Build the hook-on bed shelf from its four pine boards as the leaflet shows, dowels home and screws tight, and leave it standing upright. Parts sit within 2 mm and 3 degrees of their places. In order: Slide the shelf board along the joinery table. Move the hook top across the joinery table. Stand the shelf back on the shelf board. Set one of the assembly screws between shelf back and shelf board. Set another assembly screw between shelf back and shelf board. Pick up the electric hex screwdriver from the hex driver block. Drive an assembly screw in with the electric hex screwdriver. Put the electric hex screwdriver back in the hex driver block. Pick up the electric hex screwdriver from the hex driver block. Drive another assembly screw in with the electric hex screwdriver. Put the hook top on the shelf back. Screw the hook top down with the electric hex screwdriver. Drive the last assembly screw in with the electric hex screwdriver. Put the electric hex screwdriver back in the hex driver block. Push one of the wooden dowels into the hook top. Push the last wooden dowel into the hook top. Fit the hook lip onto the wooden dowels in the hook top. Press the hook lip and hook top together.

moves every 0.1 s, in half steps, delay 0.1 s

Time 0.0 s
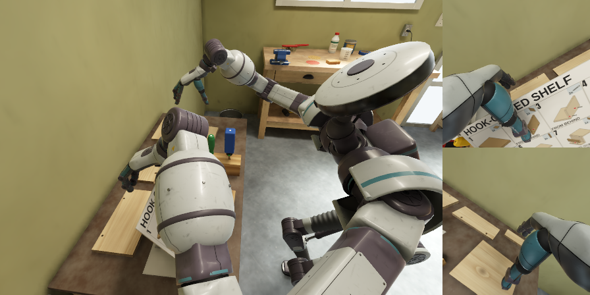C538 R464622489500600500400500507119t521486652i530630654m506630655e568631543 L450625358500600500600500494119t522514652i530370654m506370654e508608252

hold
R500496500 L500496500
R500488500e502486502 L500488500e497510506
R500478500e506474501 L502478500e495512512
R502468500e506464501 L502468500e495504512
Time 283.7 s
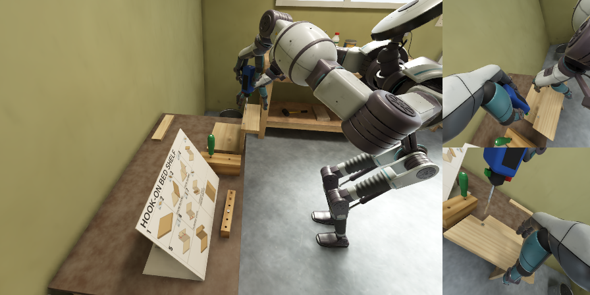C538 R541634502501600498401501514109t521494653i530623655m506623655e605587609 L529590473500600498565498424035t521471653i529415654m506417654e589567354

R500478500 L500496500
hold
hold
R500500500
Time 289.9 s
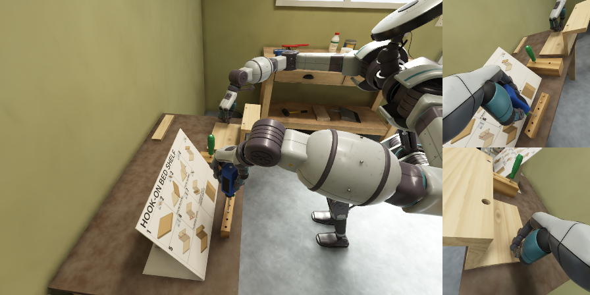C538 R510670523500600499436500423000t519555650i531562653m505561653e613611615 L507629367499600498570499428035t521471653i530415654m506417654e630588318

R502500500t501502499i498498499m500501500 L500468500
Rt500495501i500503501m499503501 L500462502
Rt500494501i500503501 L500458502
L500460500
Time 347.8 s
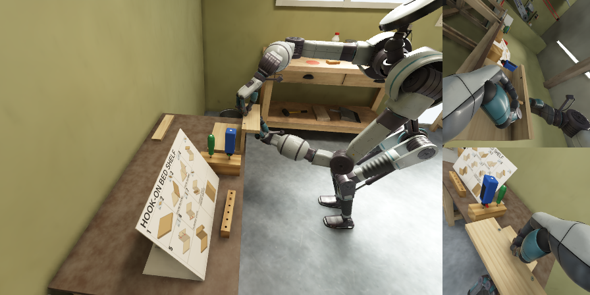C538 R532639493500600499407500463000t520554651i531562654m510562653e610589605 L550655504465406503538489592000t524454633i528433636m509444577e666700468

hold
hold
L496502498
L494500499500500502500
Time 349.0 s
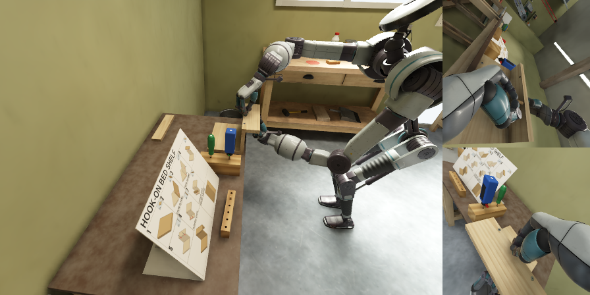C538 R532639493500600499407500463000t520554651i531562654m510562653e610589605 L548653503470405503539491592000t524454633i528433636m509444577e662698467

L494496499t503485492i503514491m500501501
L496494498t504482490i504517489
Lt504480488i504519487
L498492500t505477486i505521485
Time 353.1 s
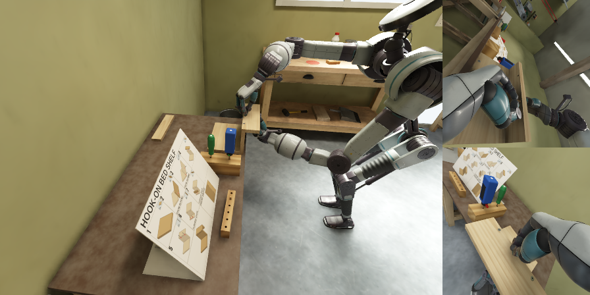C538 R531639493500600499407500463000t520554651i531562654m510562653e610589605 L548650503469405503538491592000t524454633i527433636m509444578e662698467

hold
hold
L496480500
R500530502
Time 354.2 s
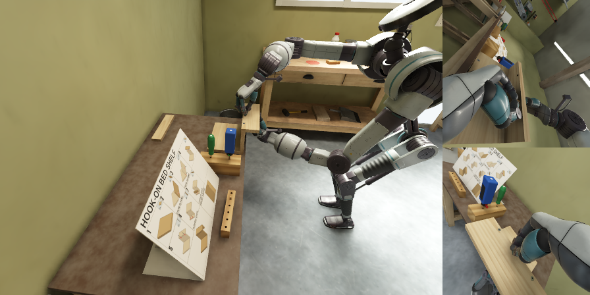C538 R531638493500600499407500463000t520554651i531562654m510562653e610589605 L548649503470405503539491592000t523454632i527433636m509444578e662698467

L496498498
L496502498
L496506498
L496508498
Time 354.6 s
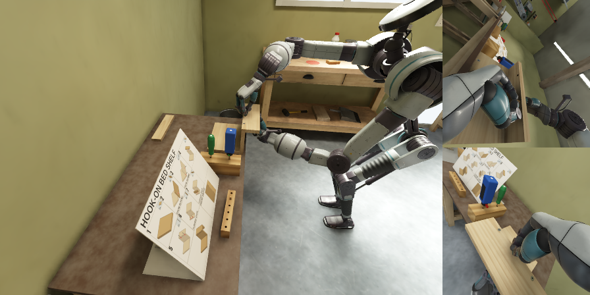C538 R531639493500600499407500463000t520554651i531562654m510562653e610589605 L548650503470405503539491592000t523454633i527433636m509444578e662698467

L496510498
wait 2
Lt502486493i503514491
Lt500500499i500501500
Lt500501500i500499500
hold
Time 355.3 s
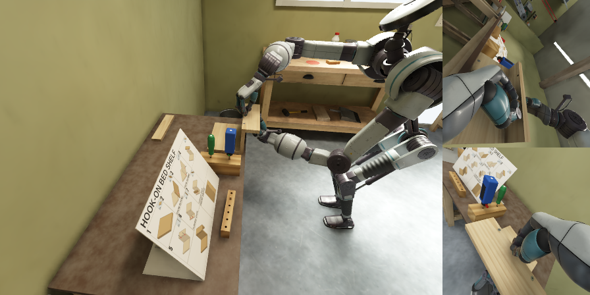C538 R531639493500600499407499463000t520554651i531562654m510562653e610589605 L548650503470405503538491592000t523454633i527433637m509444578e662698467

Lt500501500i500498500
L496504500t500502500i500498500
Lt500505500i499495500m500500501
Lt500506500i499492499m500501506
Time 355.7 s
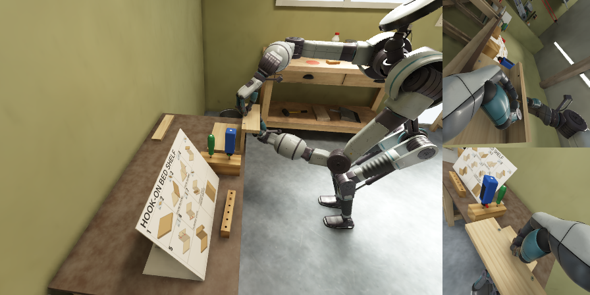C538 R531639493500600499407500463000t520554651i531562654m510562653e610589605 L548651503470405503538491592000t523456633i527431637m509444578e662698467

Lt500504500i499494499m500502509
Lt501501500m500502509
Lt501499500m500501508
Lm500500506
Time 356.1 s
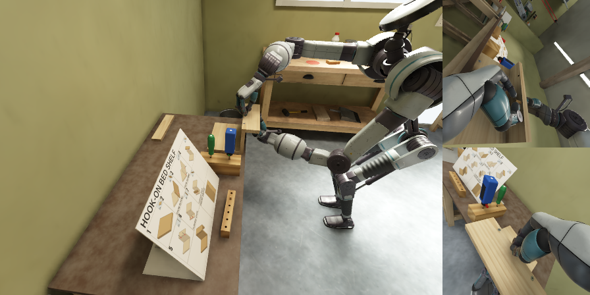C538 R531639493500600499407500463000t520554651i531562654m510562653e610589605 L548651503470405503539491592005t524460633i526424636m509446588e662698467

L496508500m500500503
L496518500m500500502
L496524500
L496526498
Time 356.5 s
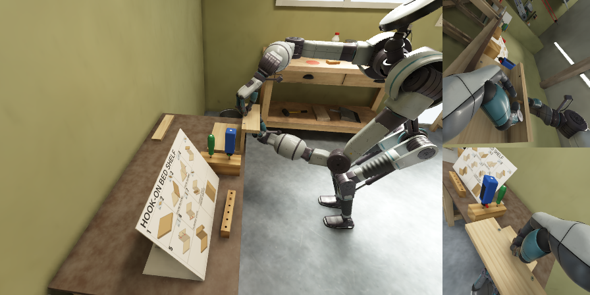C538 R531639493500600499407500463000t520554651i531562654m510562653e610589605 L548653503470405503539491592004t524460633i526424636m509446592e662698468

L496522498
hold
hold
hold
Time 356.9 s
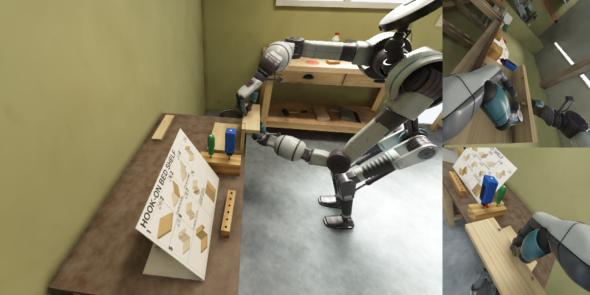C538 R531639493500600499407500463000t520554651i531562654m510562653e610589605 L548656503470405503539491592004t524460633i526424636m509446593e662698468

hold
Le509504515
Le519506530
R498528502 L500504500t500502500i500498499e523508532
R498522502 L508506499t500503500i500497499e519508510
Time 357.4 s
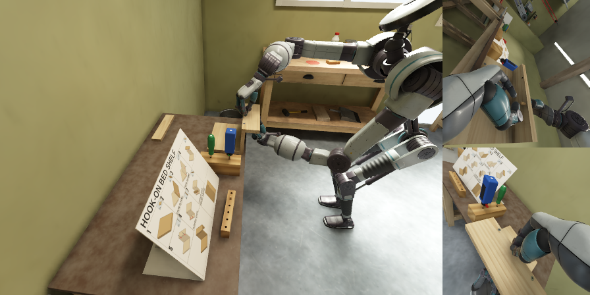C538 R531639493500600499407500463000t520554651i531562654m510562653e610589605 L548656503470405503538491592004t524460633i526424636m509446593e665699473

R498514500 L522508496i500497500e521510486
R498500500 L547510490e546518480
R500484502 L567510484496500498500e572524474
R500476502 L564506476483504493500e577524443
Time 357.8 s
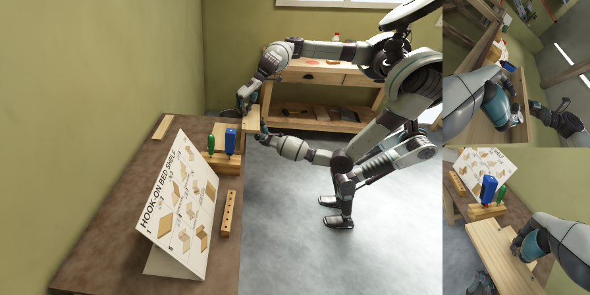C538 R531639493501600500407500463000t521554651i531562654m510562654e610589605 L553657502469405503539491592008t524462633i526421635m509446593e670701471

R502476500 L549500470471508491500
L531498467465508489500
L515498469465508487500
L509496471463508487500
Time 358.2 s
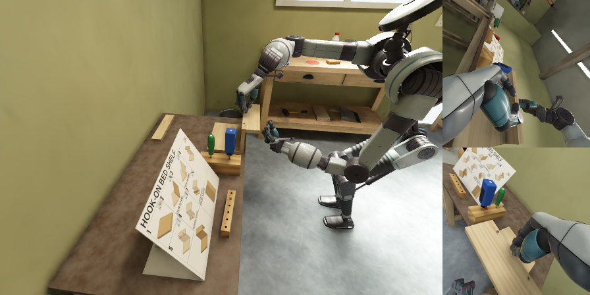C538 R532635493501600500407500463000t521554651i531562654m510562654e610587605 L564657497462410524543506590009t524462633i526421635m509446593e687705450

L509496471463508487500
Ri498473485m496487493 L509494467463508487500
Rt505533482i498477488m496490494 L507494467465506487500
Rt505526486i499482491m498493496 L505494465463506487500
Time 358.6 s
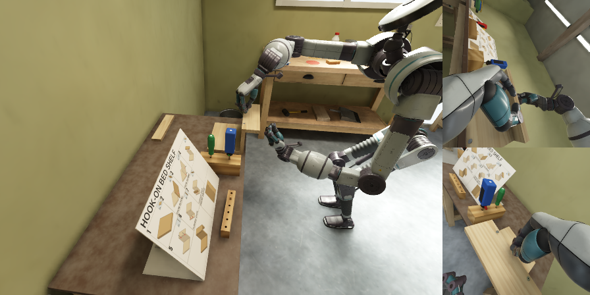C538 R531635493501600500407500463000t519555651i531562654m508562654e610587605 L565656492457422546549523584009t524462633i526421635m509446593e692703434

Rt504510495i501492497m502500500 L503496466463504487500
Rt504508495i503493497m501500500 L501494466463504487500
R500500500t504505497i506496498m500501500 L499494466463502489500
Rt502498499i501501500m499503501 L497494464463502489500
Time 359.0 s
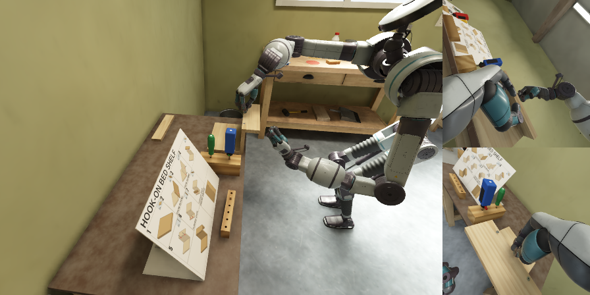C538 R531635493501600500407500463000t518555650i530563654m505563653e610587605 L565656486452442566554539574009t524462633i526421635m509446593e697697414

Rt501495501i500504502m499504502 L497496464463502489500
L497494464463500489500
Rm501501501 L497494464463500489500
Rt502514495i499489495m501494497 L497494462463500489500
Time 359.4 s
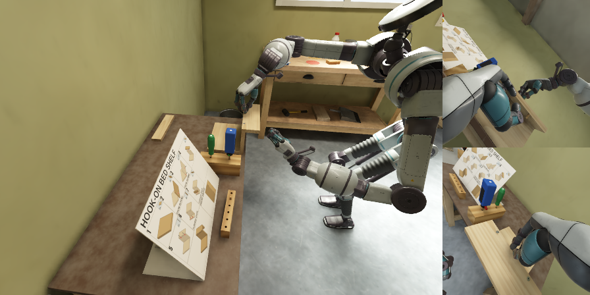C538 R531635493501600500407500463000t519550650i532566656m504566655e610587605 L565656479449468580559555559009t524462633i526421635m509446593e701684392

Rt505531486i498478489m502488494 L494494458463500489500
Rt506539479i498473485m502485492 L494494456463498489500
Rt506530484i501478488m502490494 L494494454463498489500
Rt507523488i504481491m502493496 L494494452463498487500
